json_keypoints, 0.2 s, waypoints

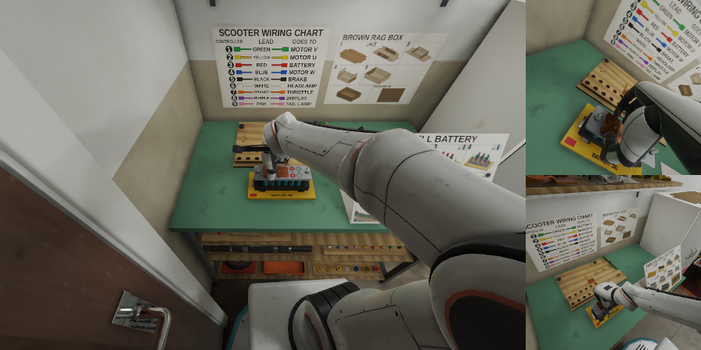R 521 101 89, -1 2 -100, 100 -5 -1, 24, tips 24 34 155, 24 97 157, 9 62 99, -14 58 89, -30 57 80. Base. Camera 19 153 635, 66 -4 -75, -5 -100 0
{"arm": {"points": [521.6, 99.3, 209.1, 498.8, 102.6, 89.3, 542.5, 100.2, 89.0], "thumb": [24.0, 34.3, 154.6], "index": [23.9, 96.8, 157.4], "middle": [9.1, 62.0, 99.5], "ring": [-13.9, 57.9, 88.8], "little": [-30.4, 56.8, 79.9]}, "base": [0.0, 0.0, 0.000]}

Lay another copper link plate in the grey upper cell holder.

{"arm": {"points": [519.7, 96.7, 204.6, 505.6, 102.1, 84.7, 534.7, 100.6, 84.7], "thumb": [24.3, 39.1, 152.8], "index": [24.8, 92.0, 155.5], "middle": [9.2, 62.0, 99.6], "ring": [-14.0, 58.1, 89.0], "little": [-29.8, 56.8, 79.9]}, "base": [0.1, 0.1, 0.000]}
